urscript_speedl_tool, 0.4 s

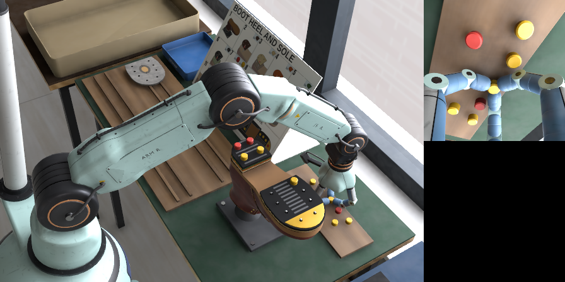R 318 1140 888, 1 100 1, 91 -1 42, 11, tips 0 -14 131, 11 6 131, -11 7 131. Base. Camera 1947, 0 72 70, 100 -1 0

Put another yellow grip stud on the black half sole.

speedl(in_tool([-0.011, -0.014, -0.192, 0.00, 0.00, 0.00]), a=5)
rq_move(255)
set_thumb([0.000, 0.000, 0.000])
set_index([0.000, 0.000, 0.000])
set_middle([0.000, 0.000, 0.000])
set_base([0.000, 0.000, 0.000])
